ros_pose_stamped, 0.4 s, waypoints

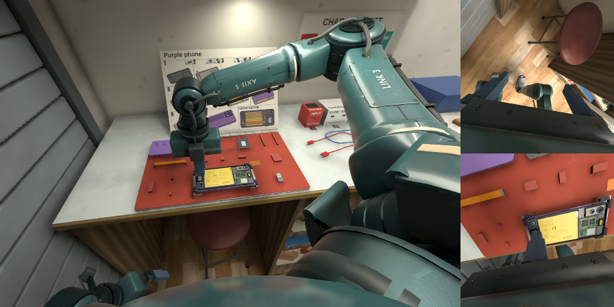R 419 -191 922, 0 0 -100, -47 -88 0, 0. L 325 54 689, 10 -38 -92, 4 -92 38, 110. Base. Head -37 42. Camera 96 -50 1289, 60 -45 -67, -60 -80 0
right_pose: {position: {x: 0.4192, y: -0.1909, z: 0.9217}, orientation: {x: -0.970, y: 0.241, z: 0.002, w: 0.001}}
right_gripper: {position: 0.0000}
left_pose: {position: {x: 0.3249, y: 0.0537, z: 0.6888}, orientation: {x: 0.980, y: 0.029, z: 0.046, w: 0.194}}
left_gripper: {position: 0.1100}
base: {forward: 0.0000, left: 0.0000, turn_left: 0.000}
head: {pan: -0.640, tilt: 0.728}

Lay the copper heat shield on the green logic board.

right_pose: {position: {x: 0.3945, y: -0.3451, z: 0.9268}, orientation: {x: -0.974, y: 0.228, z: 0.003, w: 0.002}}
right_gripper: {position: 0.0410}
left_pose: {position: {x: 0.3249, y: 0.0537, z: 0.6886}, orientation: {x: 0.980, y: 0.028, z: 0.046, w: 0.194}}
base: {forward: 0.0000, left: -0.0001, turn_left: 0.000}
head: {pan: -0.638, tilt: 0.728}
